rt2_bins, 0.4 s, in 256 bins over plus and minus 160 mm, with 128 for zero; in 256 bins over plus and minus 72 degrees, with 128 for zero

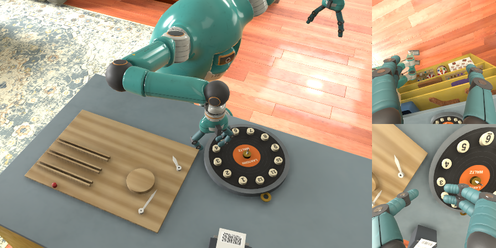R 445 -398 117, 0 0 -100, 44 90 0, 46, tips 0 -38 138, 12 25 131, -12 24 131. L 370 382 186, 0 0 -100, 100 -2 0, 126, tips 0 75 145, 12 -74 147, -12 -74 146. Base. Camera 870 -916 986, -48 45 -75, 69 73 0

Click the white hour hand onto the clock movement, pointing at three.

0 107 96 128 128 128 116 197 128 136 126 128 127 128 128 127 128 128 128 128 128 128 128 0 128 128 128 128 128 128 128 128 128 128 128 128
